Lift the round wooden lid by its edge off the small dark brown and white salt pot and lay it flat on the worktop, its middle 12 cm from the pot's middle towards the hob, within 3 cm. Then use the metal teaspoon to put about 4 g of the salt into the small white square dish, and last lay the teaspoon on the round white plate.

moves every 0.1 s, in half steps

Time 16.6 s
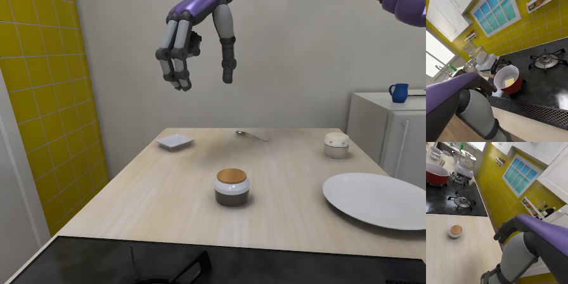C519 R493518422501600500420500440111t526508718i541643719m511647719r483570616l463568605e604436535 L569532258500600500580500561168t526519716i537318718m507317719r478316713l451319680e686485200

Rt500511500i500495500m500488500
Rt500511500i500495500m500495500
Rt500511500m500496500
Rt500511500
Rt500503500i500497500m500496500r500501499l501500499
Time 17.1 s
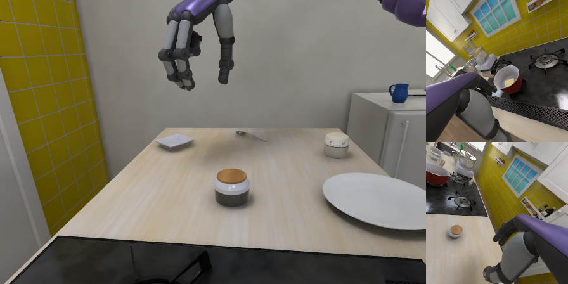C519 R493518422501600500420500440087t526524718i541637719m511637719r483570616l463568605e604436536 L569532258500600500580500561168t526519716i537318718m507317719r478316713l451319680e686485200

Rt500501500i500499500m500499500r500501500
Rt500503500i500498500m500498500
R504498500500498500500t501514499i500495500m500494499r500500496l500501496
R505500498500496500500t500502500i500501500m501500500r500500501l500501500e462506480
R506502495502494499500t500499500r500500501l500500501e462500478
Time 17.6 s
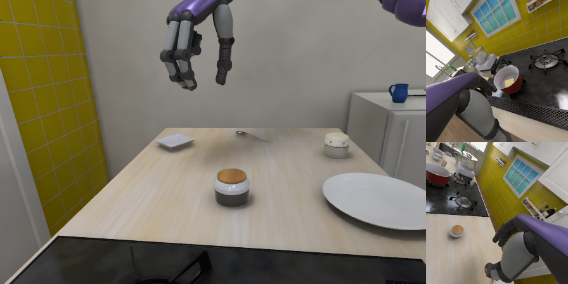C519 R494518421501600500421501438077t527531718i541634719m511633719r483570614l463569603e604435535 L569532258500600500580500561168t526519716i537318718m507317719r478316713l451319680e686485200

R506504495502492499500m500504500e459502477
R507506492502492499500m500502500e459504477
R509508491502490499500e458504475
R510508489502488499500e457502473
R509506485502488499500e459496472
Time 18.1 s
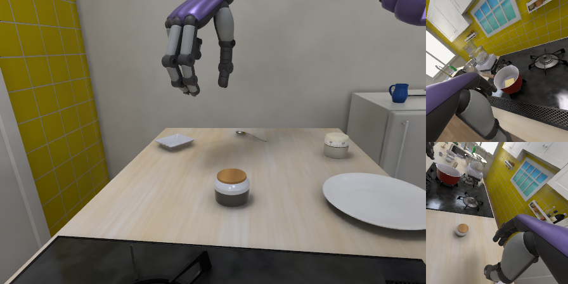C519 R495520418502600503428504431083t526527718i541636719m511636719r483571615l463568604e601433533 L569532258500600500580500561168t526519716i537318718m507317719r478316713l451319680e686485200

R511510484502486499500e456496470
R512512482502486499500e456498470
R512512482500484500500e457498469
R511512480500482500500e457498467
R511512475500482500500e453498464
